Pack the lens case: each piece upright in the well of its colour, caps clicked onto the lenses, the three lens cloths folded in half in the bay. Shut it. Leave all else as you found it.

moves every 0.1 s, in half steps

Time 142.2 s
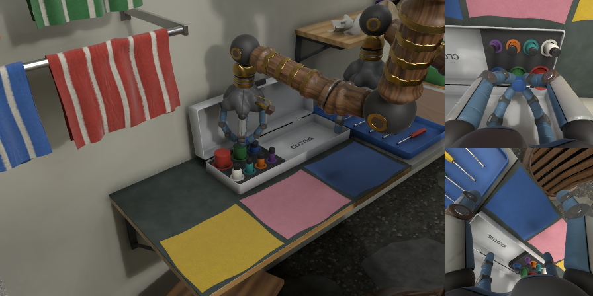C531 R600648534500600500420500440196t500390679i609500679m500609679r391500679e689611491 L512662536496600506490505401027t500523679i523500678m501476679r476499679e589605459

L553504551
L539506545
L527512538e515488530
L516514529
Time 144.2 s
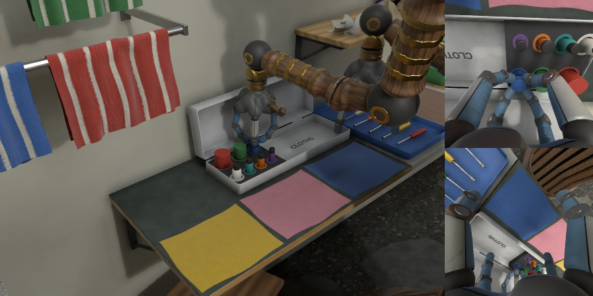C531 R600648534500600500420500440196t500390679i609500679m500609679r391500679e689611491 L520670547497600507490506401027t500523679i523499678m500476679r476500679e592604464

L500506497
L500506497
L501504499
L501504499
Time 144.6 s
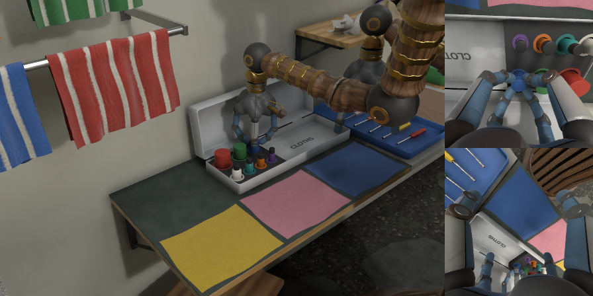C531 R600648534500600500420500440196t500390679i609500679m500609679r391500679e689611491 L520672547497600507490506401027t500523679i523499678m500476679r476500679e592604464

L501504499
L500506497
L500506497
L501508499
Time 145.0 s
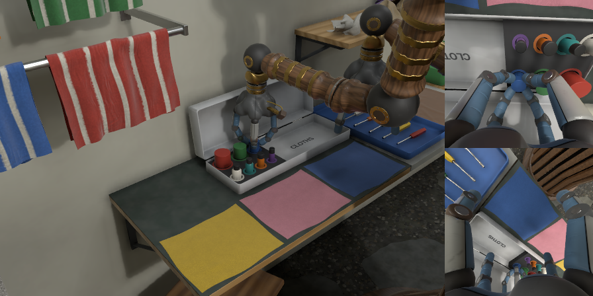C531 R600648534500600500420500440196t500390679i609500679m500609679r391500679e689611491 L520672547496600507490506401027t500522678i523499678m500476679r476500678e592604464

L501510499
L500512497
L500514497
L500516497499500499500
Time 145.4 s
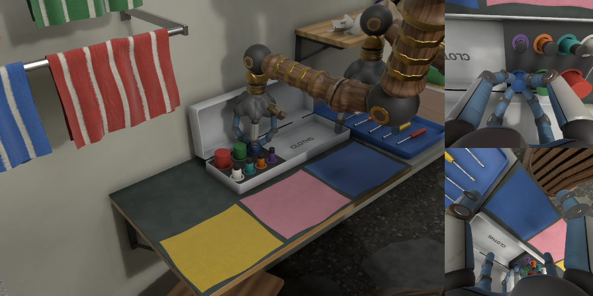C531 R600648534500600500420500440196t500390679i609500679m500609679r391500679e689611491 L520673547497600507490506401027t500522678i523499678m500476679r476499678e591604464

L500518497
Li473501483r528501483
L500500500
L500500497
